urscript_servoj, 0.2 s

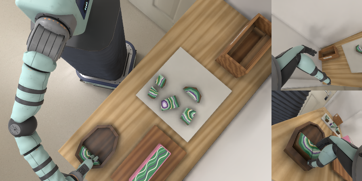R joints -24 67 22 59 144 -102 -75, 180 -650 38, 0 0 -100, 58 82 0, 44, tips 13 11 104, 18 67 105, 3 68 105. L joints 131 45 -86 87 128 -100 100, 478 14 499, 0 0 -100, -100 0 0, 81, tips 13 10 103, 18 -89 104, 3 -90 105. Torso joints 325. Base. Camera 356 -422 1041, -4 14 -99, 98 21 -1
servoj([-0.4158, 1.1612, 0.3802, 1.0309, 2.5113, -1.7823, -1.3084]) # right
rq_move(117) # right
set_thumb([0.013, 0.011, 0.104]) # right
set_index([0.018, 0.067, 0.105]) # right
set_middle([0.003, 0.068, 0.105]) # right
servoj([2.2922, 0.7879, -1.5016, 1.5102, 2.2282, -1.7418, 1.7518]) # left
rq_move(0) # left
set_thumb([0.013, 0.010, 0.103]) # left
set_index([0.018, -0.089, 0.104]) # left
set_middle([0.003, -0.090, 0.105]) # left
set_torso([0.325])
set_base([0.000, 0.000, 0.0000])

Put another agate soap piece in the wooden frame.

servoj([-0.4140, 1.1601, 0.3797, 1.0269, 2.5099, -1.7831, -1.3115]) # right
rq_move(164) # right
set_thumb([0.014, 0.025, 0.102]) # right
set_index([0.017, 0.058, 0.104]) # right
set_middle([0.003, 0.062, 0.104]) # right
servoj([2.2925, 0.7868, -1.5018, 1.5094, 2.2285, -1.7421, 1.7520]) # left
set_base([0.000, 0.000, 0.0004])
